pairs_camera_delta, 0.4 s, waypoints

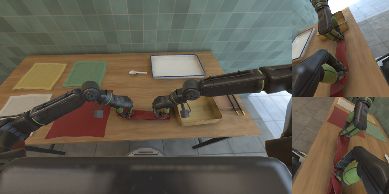R 67 97 564, -2 68 73, -98 -18 13, 0, tips 16 33 123, 23 44 124, 6 42 123, -10 43 56, -22 42 51. L -95 95 560, 7 68 73, -96 25 -15, 0, tips 15 -40 124, 25 -47 125, 6 -42 123, -10 -43 56, -22 -41 51. Base. Head 0 57. Camera 577, 0 -54 -84

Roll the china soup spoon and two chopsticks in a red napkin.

R: position x=+0 y=+9 z=-3 rotation rx=-0.8 ry=+0.0 rz=-0.1 thumb thumb_x=+3 thumb_y=+29 thumb_z=-13 index index_x=-6 index_y=-13 index_z=-7 middle middle_x=-2 middle_y=-11 middle_z=-8 ring ring_x=+0 ring_y=+0 ring_z=+0 little little_x=+1 little_y=+0 little_z=+0 | L: position x=+0 y=+9 z=-4 rotation rx=-0.6 ry=+0.4 rz=-0.3 thumb thumb_x=+5 thumb_y=-34 thumb_z=-19 index index_x=-8 index_y=+16 index_z=-8 middle middle_x=-2 middle_y=+12 middle_z=-8 ring ring_x=+0 ring_y=+0 ring_z=+0 little little_x=+0 little_y=+0 little_z=+0 | base forward=+0 left=+0 turn_left=+0.0
